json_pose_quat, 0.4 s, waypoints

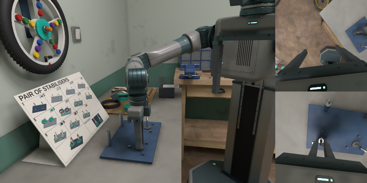R 666 -19 40, 0 0 -100, -70 -72 0, 22. L 563 301 304, 0 0 -100, 26 -97 0, 128. Base. Camera 978 519 442, -48 -83 -29, -86 51 -4
{"right": {"position": [0.666, -0.019, 0.040], "rotation": [0.000, 0.926, -0.377, 0.000], "gripper": 0.022}, "left": {"position": [0.563, 0.301, 0.304], "rotation": [0.001, -0.992, -0.130, -0.001], "gripper": 0.128}, "base": [0.000, 0.000, 0.000]}

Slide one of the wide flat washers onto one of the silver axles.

{"right": {"position": [0.666, -0.019, 0.031], "gripper": 0.018}}
